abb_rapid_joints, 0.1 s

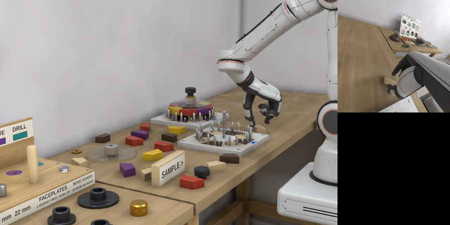R joints 9 -1 129 -70 86 123, 404 -231 47, 13 -23 -96, -64 -77 10, 21, tips 21 37 176, 22 96 178, 9 62 105, -14 57 93, -31 56 84. Torso joints 398. Base. Camera -291 1505 503, 52 -83 -22, -85 -53 -1
MoveAbsJ [8.6,-0.6,128.7,-70.5,86.2,122.7], vmax, fine, tool0;
g_MoveTo 21.0;
Set_thumb [21.3,36.6,176.4];
Set_index [21.8,96.2,178.3];
Set_middle [8.9,61.7,105.4];
Set_ring [-14.1,56.7,93.5];
Set_little [-30.6,55.6,84.2];
Set_torso [398.1];
Set_base [0.0,0.0,0.0];

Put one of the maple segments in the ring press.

MoveAbsJ [8.4,0.3,130.2,-70.8,82.8,122.8], vmax, fine, tool0;
g_MoveTo 15.7;
Set_thumb [21.3,39.9,176.4];
Set_index [21.7,90.3,178.3];
Set_middle [8.7,61.9,105.9];
Set_ring [-14.2,56.8,93.9];
Set_little [-30.3,55.9,84.5];
